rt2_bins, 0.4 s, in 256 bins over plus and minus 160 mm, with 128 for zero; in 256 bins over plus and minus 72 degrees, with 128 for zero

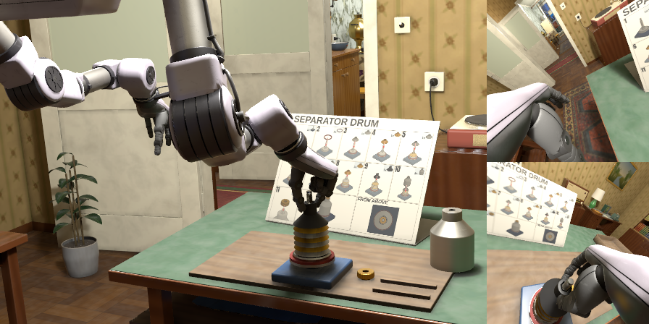R 311 -387 166, 13 11 -99, 58 -82 -2, 14, tips 14 26 124, 22 63 125, 5 45 63, -12 43 56, -28 40 51. L 635 25 223, 0 0 -100, -100 0 0, 96, tips 15 12 123, 26 -105 124, 5 -106 125, -16 -106 122, -40 -102 103. Base. Camera -1055 -567 575, 95 22 -22, 21 -98 -6

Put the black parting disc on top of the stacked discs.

0 128 128 156 128 128 127 180 129 120 128 129 139 128 128 127 133 128 127 132 129 126 133 128 128 128 128 128 128 0 128 128 128 128 128 128 128 128 128 128 128 128 128 128 128 128 128 128
